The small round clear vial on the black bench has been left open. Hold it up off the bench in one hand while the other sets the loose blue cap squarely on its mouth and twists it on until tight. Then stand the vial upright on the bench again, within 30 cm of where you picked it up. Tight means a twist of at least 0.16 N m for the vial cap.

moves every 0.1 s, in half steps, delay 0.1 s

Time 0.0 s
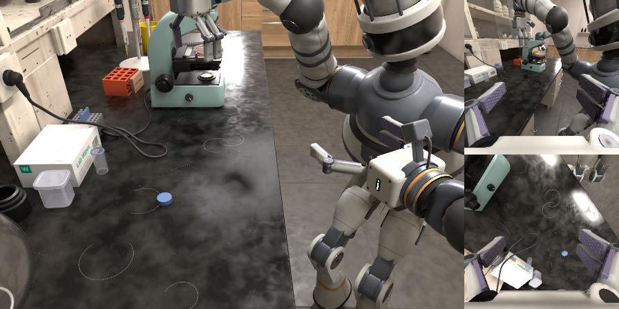C534 R474575464500600500569500427120e531546443 L543581376464507593593495536120e630584334

hold
R500502500
R500506500505496497500
R498514498510490490500
R497524495515484483500e486506501
R493532495520478477500e483506503
R491536494527470475500e480510500
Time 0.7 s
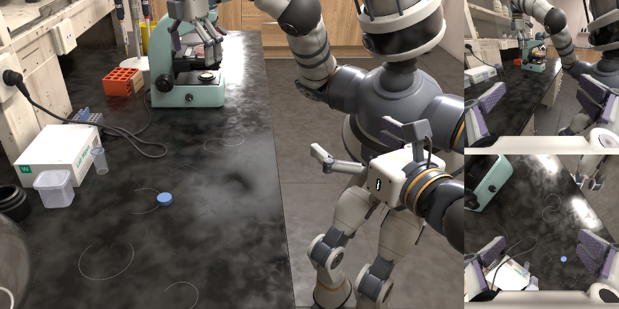C534 R474577464506600506573500432120e530547442 L543581376464507593593495536120e630584334

R487540492532462471500e474516497
R482544487534454468500e470520497
R477542483534448468500e468522496
R470538476534444470500e468524496
R461536468531438473500e466526496
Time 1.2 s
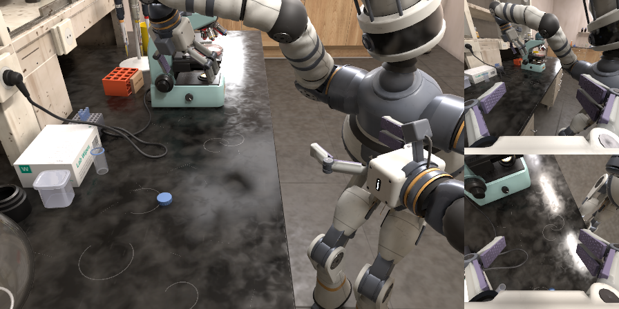C534 R470588461524587543593492465120e521553442 L543581376464507593593495536120e630584334

R453532457529434477500e466528496
R447528447526432480500e468530498
R444524439519432487500e470528497
R443518433512434492500e474526497
R444510431507440497500e476526498
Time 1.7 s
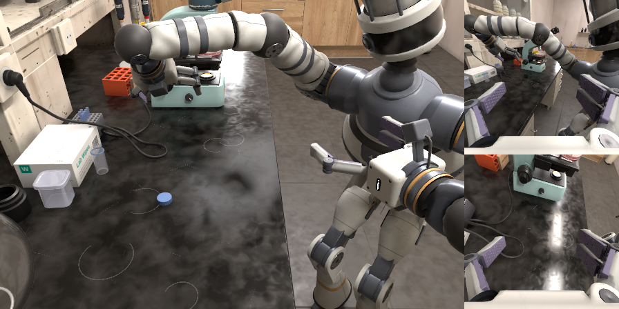C534 R458595450508572569597477513120e514559441 L543581376464507593593495536120e630584334

R446502431502444500500e476524500
R449496436497452504500e479524502
R451490444493460507500e483524503
R453484457490468510500e483518503
R459484470488476508500e489516506
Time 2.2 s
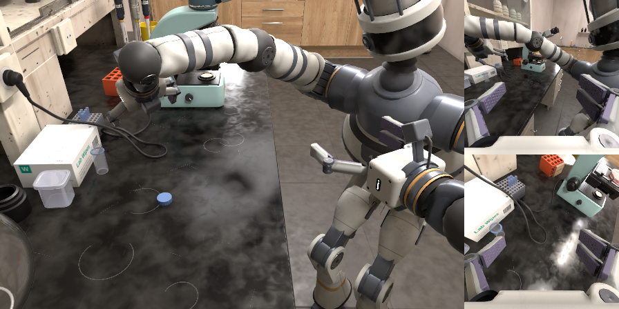C534 R444595432474571565580478556120e507568441 L543581376464507593593495536120e630584334

R463482481488482508500e487512506
R467484490490488508500e489510504
R472486499493492507500e491508504
R477490502493494505500e491506502
R483492505e495508503
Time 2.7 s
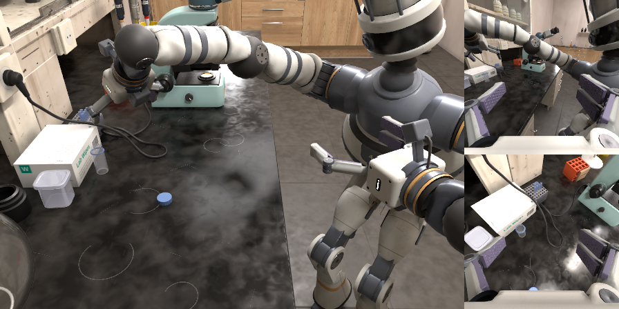C534 R437591429463574555573487567120e504570442 L543581376464507593593495536120e630584334

R487496504497498504500e494504499
R494498501498500502500
R498500500
hold
hold
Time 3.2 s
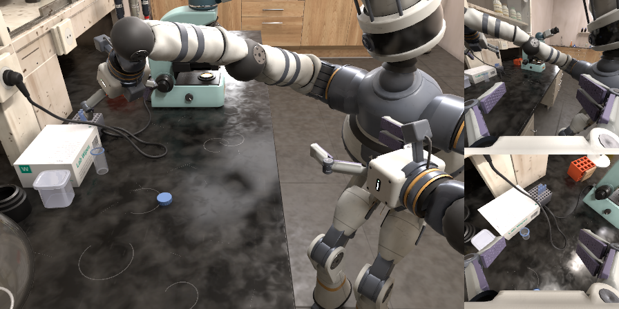C534 R434590430461576552573491568120e503572442 L543581376464507593593495536120e630584334

R494508501500490500460
R491516502498480498460
R487526506493466495460
R483536503489454494500
R479544504487444492460e481458612
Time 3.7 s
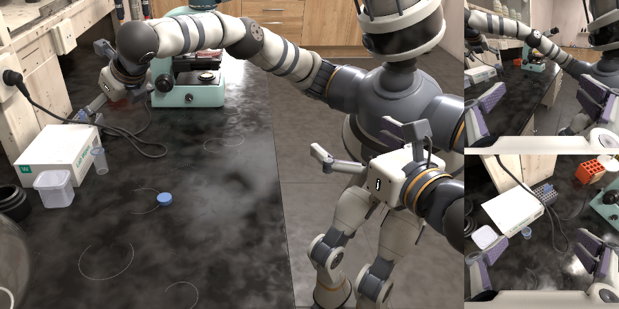C534 R431594431454577544560490579092e501558458 L543581376464507593593495536120e630584334

R479548506487440492481e477478614
R479548504487440492500e474498607
R479546502487442492500e471518602
R483538503489450492500e468534588
R485528503491462494500e471540570
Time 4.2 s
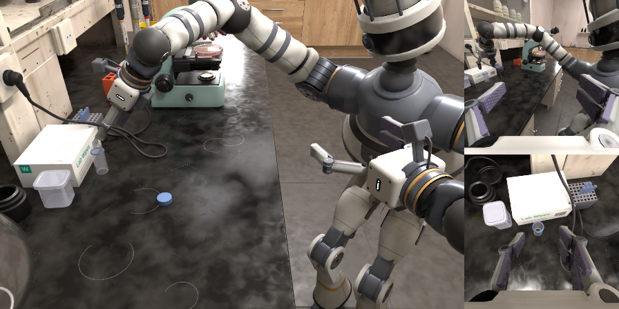C534 R427605431445582514518496598062e496557479 L543581376464507593593495536120e630584334

R491518502494478497500
R496508501496490499500
hold
hold
hold
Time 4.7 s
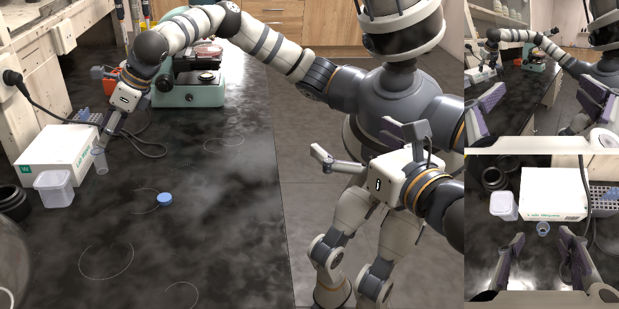C534 R425609432446584500499500600062e492562489 L543581376464507593593495536120e630584334

R494510501500500500494
R485520503e488518498
R477530504e480530496
R475536505500502500500
R473538503
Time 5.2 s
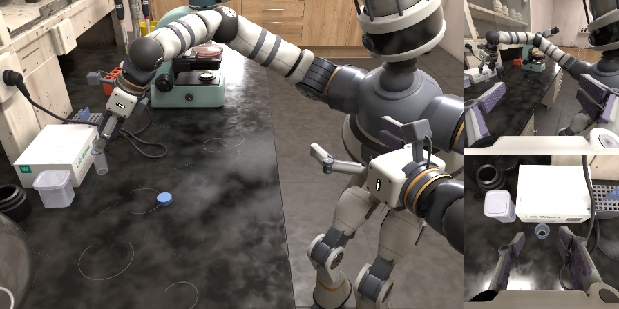C534 R421613432446584500499500600058e491565489 L543581376464507593593495536120e630584334

R475538502
R482528501
R488520500500500500460
R494510501500500500460
R498506500500500500460
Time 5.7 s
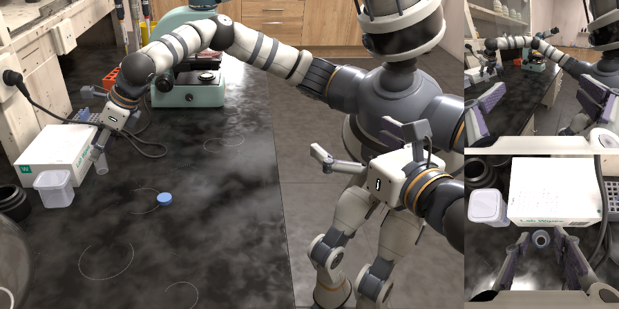C534 R416621433446584500500500600026e488570487 L543581376464507593593495536120e630584334

R500502500500500500474
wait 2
R505488497500496500500 L492506501500496500460
R512474492500494500500 L485514503500490500460
R528460483500486500500 L477522506498482500460
R546456472500478500500e507488520 L473526505498478500500
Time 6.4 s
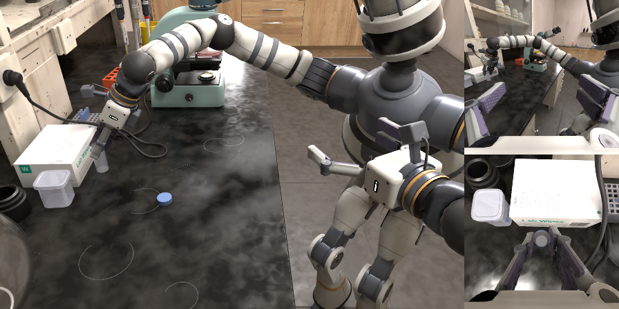C534 R417619432446584499498500600026e489569487 L541582376462507592592495539120e630585334

R564460463500470500500e499504528 L466530506498474502460
R573464455500466500500e493518527 L464534506498472502460
R580468452500462498500e490524521 L464534506498472500500
R582470450500460498500e490526512 L464532506500472500500
R582474452500460498500e493518507 L462534507498472500500
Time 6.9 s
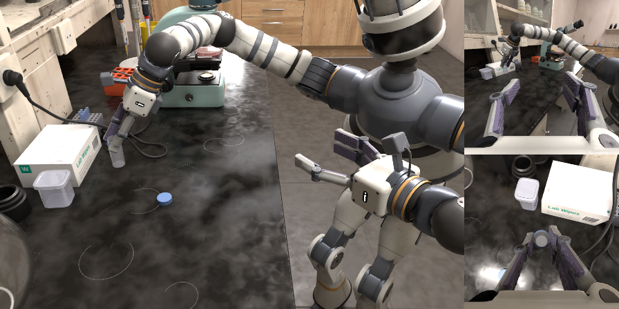C534 R436608421448584484469499595026e488571494 L532590378441508580580496560067e634587333

R580482452500460498500e497508504 L462534505498472502500
R582486450500460498500e500498498 L464532506498472502500
R585494449500460498500 L464534506498470500500
R585496449500460498500 L464534506498470500500
R582496450500460498500 L464534506498472500500
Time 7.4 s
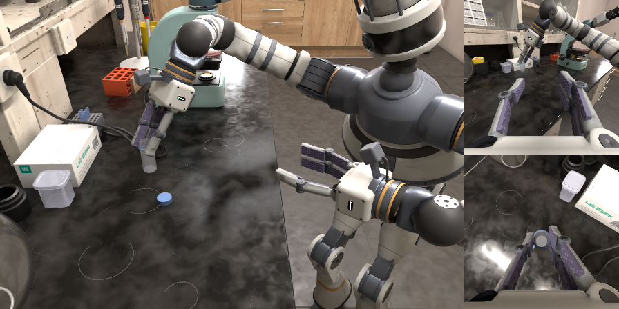C534 R454604410455584469442499581026e488571494 L523598380425509565566498575062e633589333

R582496450498460498500 L464532506500472502500
R584496452498460498500e499498482 L464532506500472502500
R584496452500460498500e498500477 L464534506498472500500
R584498452500460498500 L464534506498472500500
R580498452500462498500 L466532506498474500500
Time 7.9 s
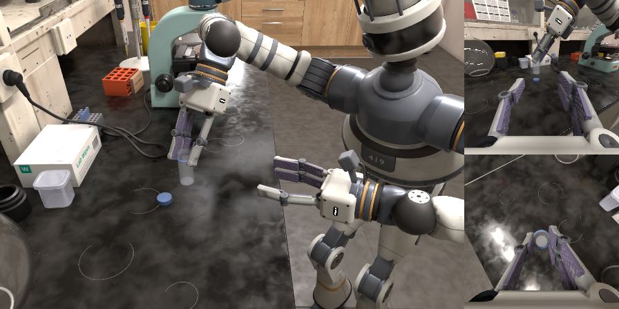C534 R475603398469584456418499557026e488569489 L514606381411509545545499589062e628596332

R577496455498464498500 L468530506500476502500
R561496465498470498500 L475522505500480502500
R546498474498478498500 L481518503500484500500
R525500484500486500500 L489510502500490500500
R509500494500494500500
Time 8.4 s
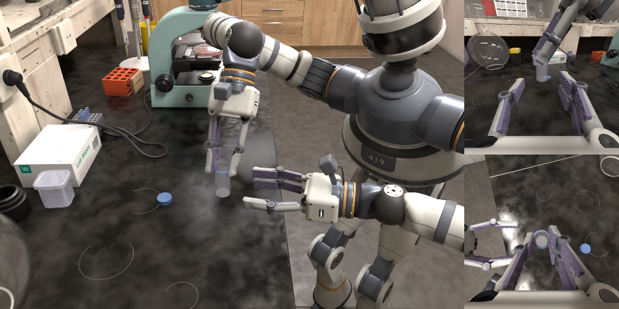C534 R492602388482584449405500532026e489567482 L507613383404509528528500596062e620604332

L500500500
hold
hold
L491500502500500500493
L479502506
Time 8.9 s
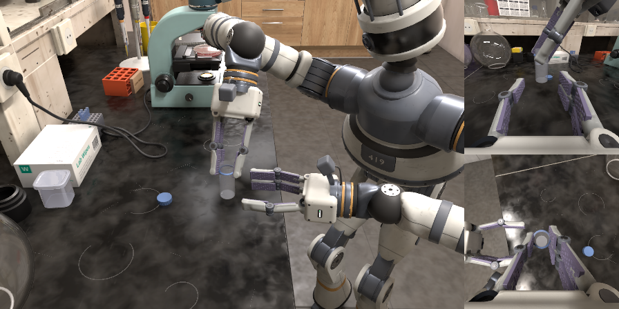C534 R494602387484584449404500529026e489567482 L506614383404509526526500597062e619605332

L466504510
L459506511
L459504513
L463504512
L470502509
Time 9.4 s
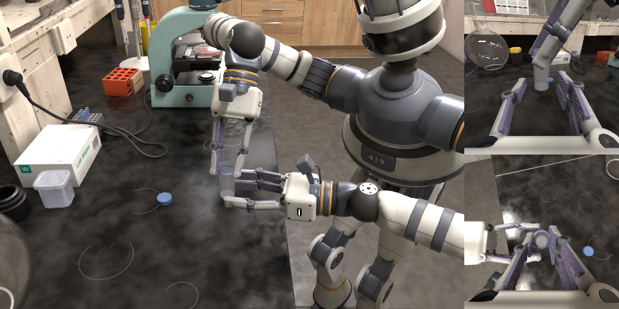C534 R494602387484584449404499530026e489567482 L497615386404509526526500596055e611606334

L479502506500500502460
L489500502500500502460
L496500501500500500460
L498500500500500500473
hold
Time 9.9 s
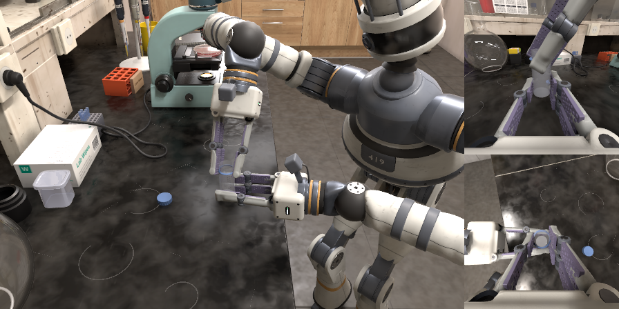C534 R493602387484584449404500530026e489567482 L493615386404508526526500596026e606606336

hold
L500500500
hold
R502500500500500498515
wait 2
R500500500500500500500
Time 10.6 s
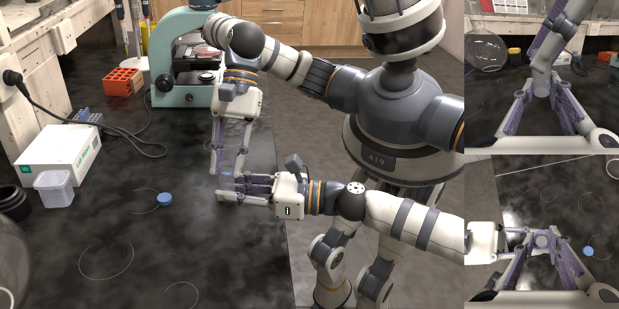C534 R494602387484584449404500530027e489567482 L493615387404508526526500596026e606607336

hold
hold
R501492504500500500511
R504478513
R498466522502504498500e500498510
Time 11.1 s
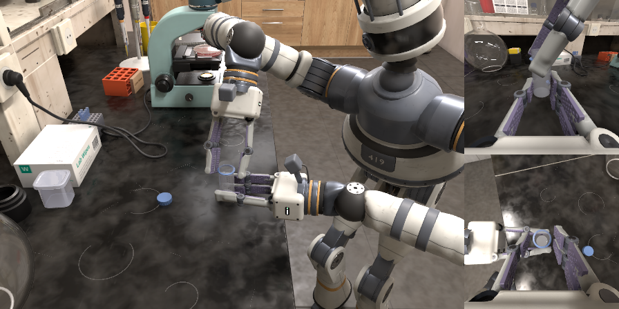C534 R494602388484584449404500530051e490567482 L493615386404508526526500596026e606607336

R486462532507508493500e497506506
R465472534515516486500e497506495
R441490534522524482500e501502484
R424512529526530478500 L500498500498500500500
R418532526528534479500 L500500498494500497500
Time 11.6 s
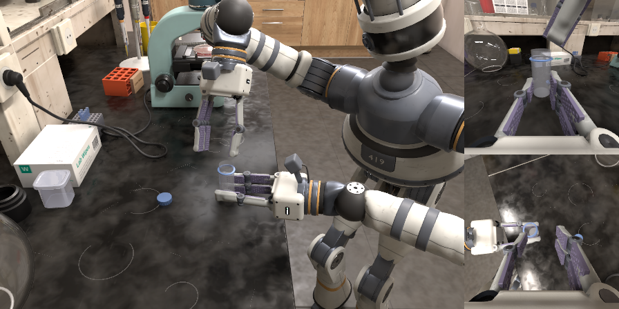C534 R485595396487591460409505542052e490567481 L493615386404508526526500596026e606607336

R420550524528534481500 L501498494487498495500
R425568523530534483500 L501498492481498494500
R431578520529532485500 L501498492477498494500
R438582517527530489500 L501498492475498493500
R448582517522526492500 L504498491475498493500
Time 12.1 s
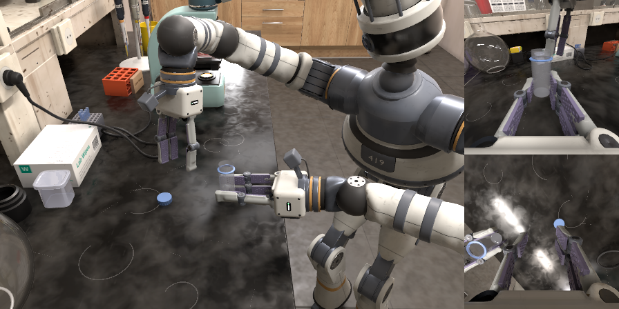C534 R467609401496599486426506567052e489572470 L494615385404515523525513596026e606596336

R459580513520522493500 L504498491475498493500
R472570509515516497500 L501498492479498494500
R483556505511512498500 L501498494483498495500
R491536502 L501498496491500496500
R498518500
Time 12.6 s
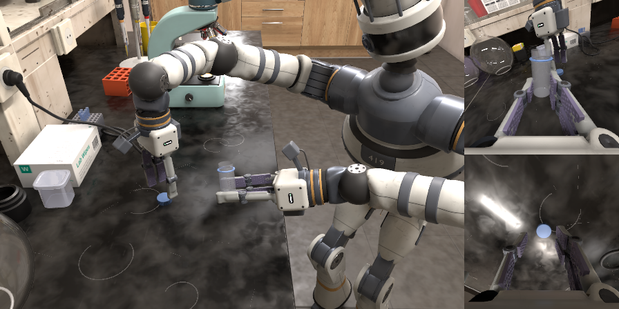C534 R459627404501600500437500578052e488578464 L494614383404523518525530592026e605586338

R500504500 L500500500498500500500
hold
hold
R500504502
R498510502
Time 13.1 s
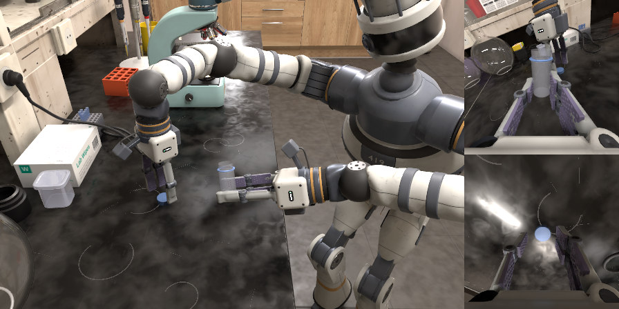C534 R458628404500600500438500578052e488578464 L494614383405524518525531592026e605585338

R497518504
R497520504
R500518502
R500512500500500500460
R500508500500500500460
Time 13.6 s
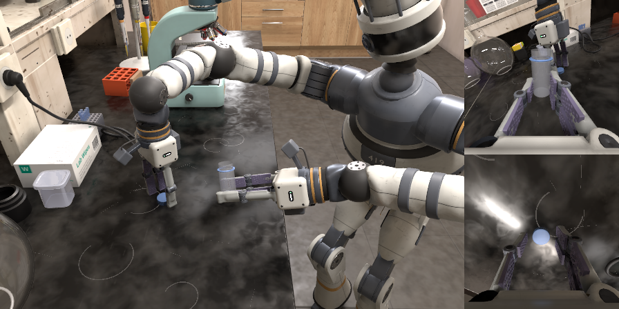C534 R458632405500600500437500578052e487580465 L494614383405524518525531592026e605585338

R500504500500500500460
hold
R500500500500500500460
R500500500500500500469
hold
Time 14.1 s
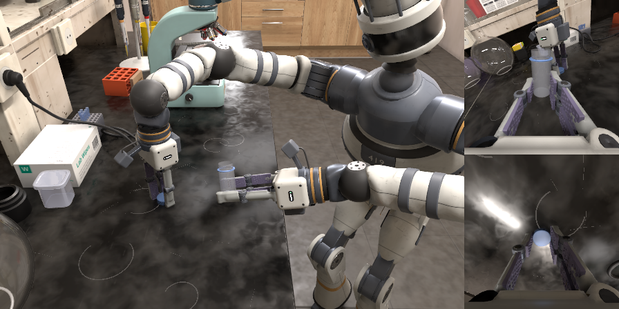C534 R458633405500600500437500578031e487580466 L494614383405524518525531592026e605585338

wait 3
R502482498
R509462496498498500500
R522436492492494499500
R533420486488490498500e508470512
R540408483486486497500e510470510
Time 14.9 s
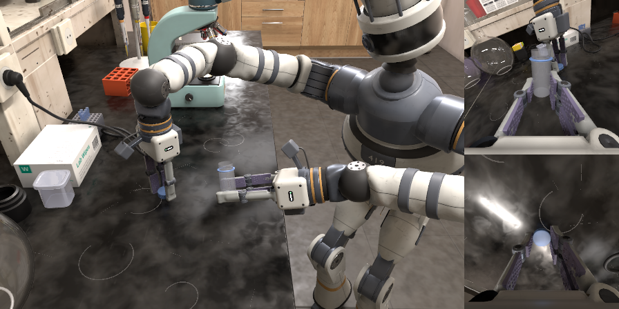C534 R461623404500600497435503576031e488575467 L494614383405524518525531592026e605585338

R547404478484484497500
R553404477482484497500
R555408476480484496500 L500498500
R564422473480482496500
R571442470480482496500
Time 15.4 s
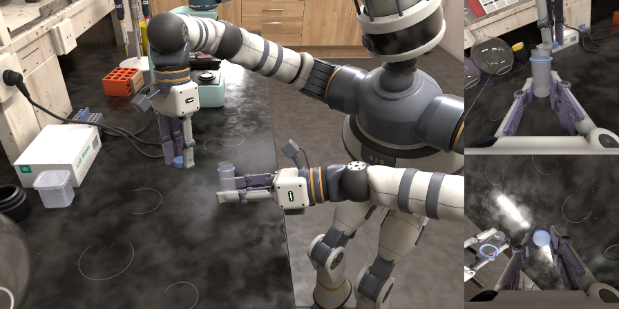C534 R474599398503598481426515565031e492566469 L494614383405524518525531592026e605585338

R577468469480482496500e499494514
R575488469482484497500e495504515
R557504476486490497500e492508509
R540508483490494498500
R520506491
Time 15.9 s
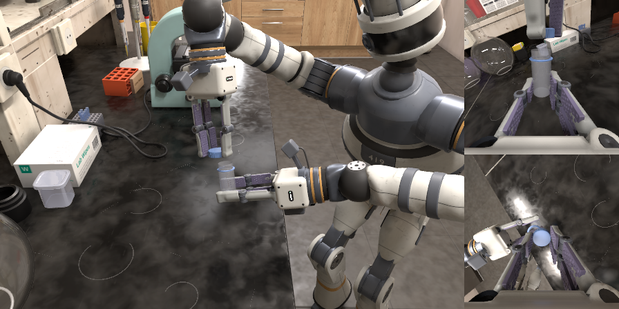C534 R490594391507595469419523553031e492565471 L494614383405524518525531592026e605585338

R507502497498498498500
hold
hold
hold
R500506500489502502500
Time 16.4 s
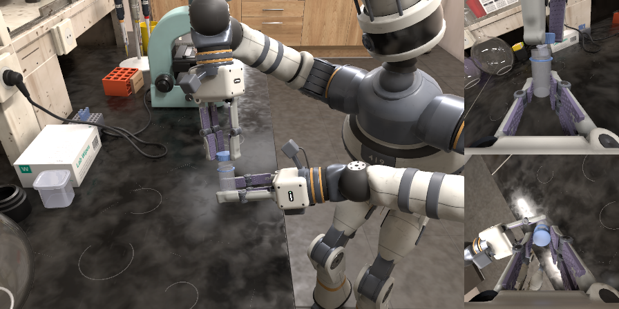C534 R493594390509594467418526551031e492566471 L494614383405524518525531592026e605585338

R500512500481504505500
R502512502481502505500
R500508500487502502500
hold
R499502496
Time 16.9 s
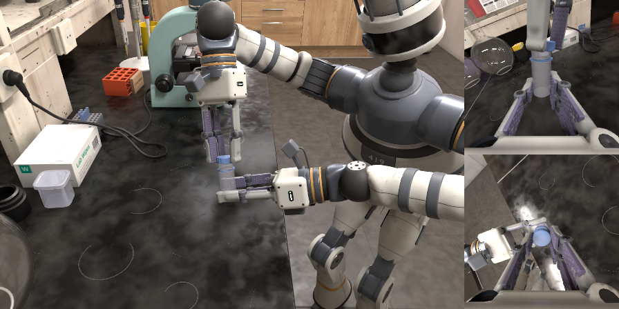C534 R493596390505590457418529550031e489568478 L494614383405524518525531592026e605585338

R499502494506498499500
R499504494513498496500
R499506496517498497500
R500504498517498497500
hold
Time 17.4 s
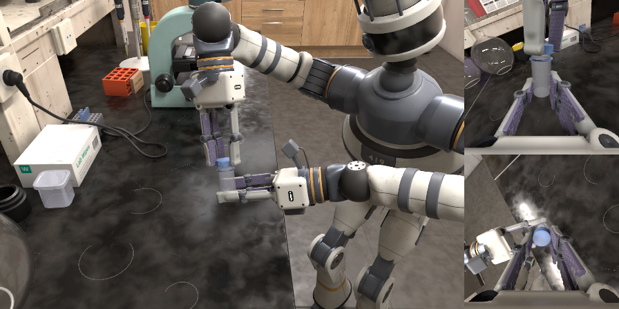C534 R492597389508593463418527551031e490567474 L494614383405524518525531592026e605585338

hold
R500502500
hold
hold
R500502500504506499500
R500504500505518493500
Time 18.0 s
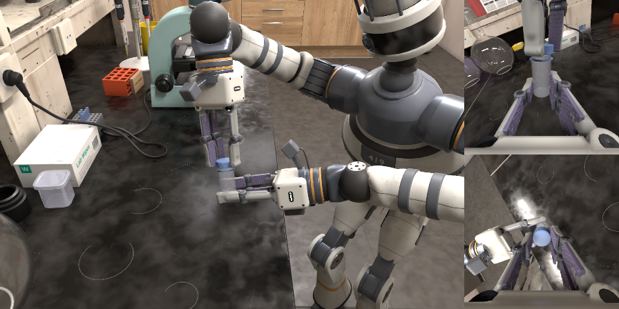C534 R492597389509594466418526551031e491567472 L494614383405524518525530592026e605585338

R500504500506536487500
R500502500508558479500
R502502500509580473500
R502502500510598467500
R500504500511606463500
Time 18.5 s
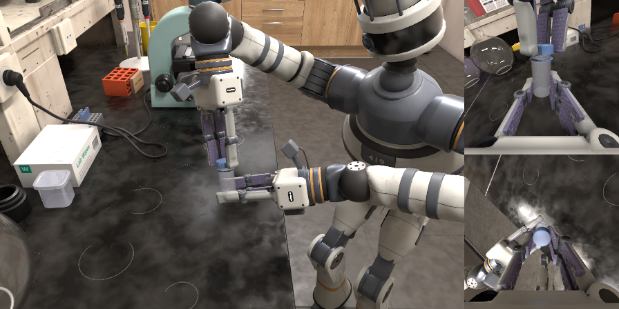C534 R493597389509594467457534584031e493564472 L494614383405524518525530592026e605585338

R500502500511610461500
R500502500512612459500
R500502500512612459500
R500502500511610461500
R500502500511608461500
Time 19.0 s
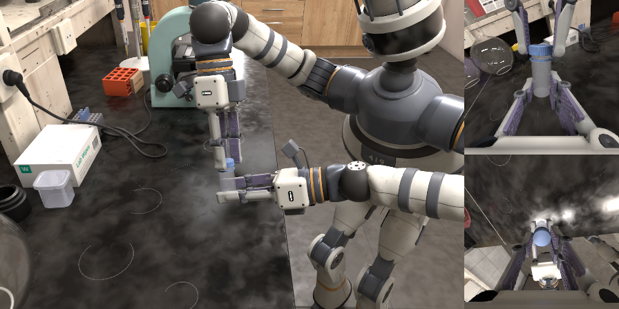C534 R492597389509594467556523580031e496558473 L494614383405525518525531592026e605585338

R502502500511608461500
R502502500511610461500
R502502500511612461500
R502502498511610461500
R500502500511610461500
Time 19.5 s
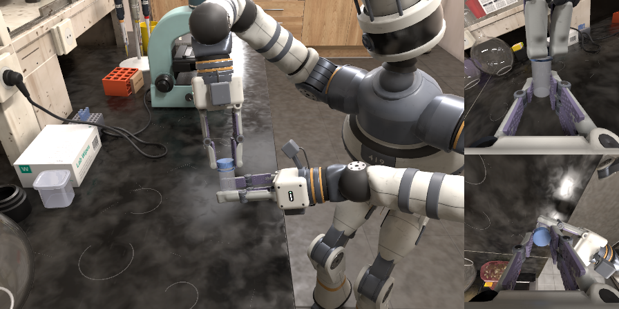C534 R492597389509594467599494508031e500553473 L494614383405524518525531592026e605585338

R500502500511608461500
R502502500511610461500
R502504500511612461500
R502504500511610463500
R500502500511610461500
